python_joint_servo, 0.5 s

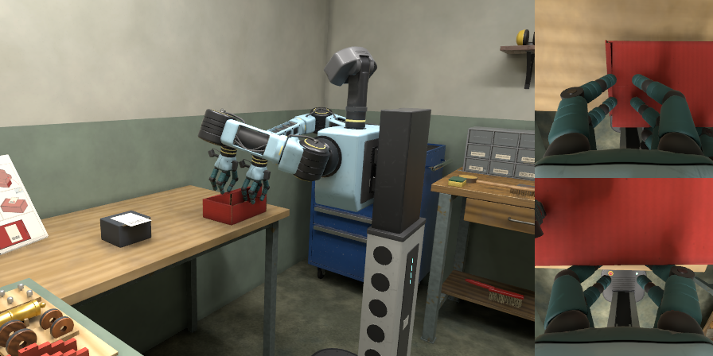R joints 105 16 -107 100 -87 74 -8, 450 4 85, 16 0 -99, 2 -100 0, 38, tips 19 -27 131, 19 27 131, -19 27 131, -19 -27 131. L joints 110 28 -109 94 -85 74 -25, 532 92 126, 22 0 -98, 2 -100 1, 19, tips 19 18 131, 19 -17 131, -19 -18 131, -19 18 131. Torso joints 623. Base. Camera -490 1178 508, 58 -78 -22, -80 -60 2
right.servo_j([1.831, 0.274, -1.860, 1.742, -1.527, 1.294, -0.144])
right.gripper.move(0.038)
right.move_thumb(0.019, -0.027, 0.131)
right.move_index(0.019, 0.027, 0.131)
right.move_middle(-0.019, 0.027, 0.131)
right.move_ring(-0.019, -0.027, 0.131)
left.servo_j([1.912, 0.495, -1.901, 1.638, -1.479, 1.291, -0.440])
left.gripper.move(0.019)
left.move_thumb(0.019, 0.018, 0.131)
left.move_index(0.019, -0.017, 0.131)
left.move_middle(-0.019, -0.018, 0.131)
left.move_ring(-0.019, 0.018, 0.131)
torso.move(0.623)
base.move(0.000, 0.000, 0.000)

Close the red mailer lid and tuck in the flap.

right.servo_j([1.978, 0.667, -1.814, 2.152, -1.466, 1.389, -0.140])
right.move_thumb(0.018, -0.027, 0.131)
right.move_middle(-0.019, 0.028, 0.131)
right.move_ring(-0.019, -0.026, 0.131)
left.servo_j([1.866, 0.500, -1.935, 1.682, -1.537, 1.238, -0.391])
left.gripper.move(0.020)
left.move_index(0.019, -0.018, 0.131)
